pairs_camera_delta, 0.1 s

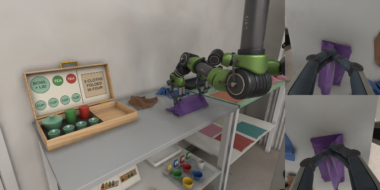R 373 -17 1130, 2 95 32, 57 25 -78, 0, tips 0 -8 144, 12 2 145, -12 4 146. L 188 28 1005, 2 95 32, -65 -24 72, 0, tips 0 5 144, 12 1 145, -12 -4 146. Base. Camera 1290, -1 -95 -32

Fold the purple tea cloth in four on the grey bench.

R: position x=-9 y=+3 z=+16 rotation rx=+0.4 ry=+0.4 rz=+0.4 thumb thumb_x=+0 thumb_y=+21 thumb_z=-12 index index_x=+0 index_y=-15 index_z=-9 middle middle_x=+0 middle_y=-18 middle_z=-9 | L: position x=-10 y=+3 z=+18 rotation rx=+0.4 ry=-0.5 rz=+0.0 thumb thumb_x=+0 thumb_y=-20 thumb_z=-12 index index_x=+0 index_y=+15 index_z=-9 middle middle_x=+0 middle_y=+17 middle_z=-9 | base forward=+0 left=+0 turn_left=+0.0
